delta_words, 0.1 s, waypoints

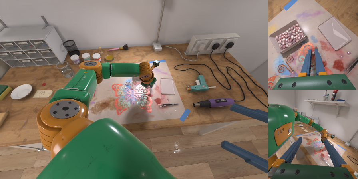R 207 223 59, -79 23 57, 57 -7 82, 80. L 95 522 387, 23 91 34, 83 0 -56, 11. Camera 546, 0 83 56, 100 0 0

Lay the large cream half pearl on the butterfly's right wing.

R right 1 tipaway 0 L down 3 away 3 close 2
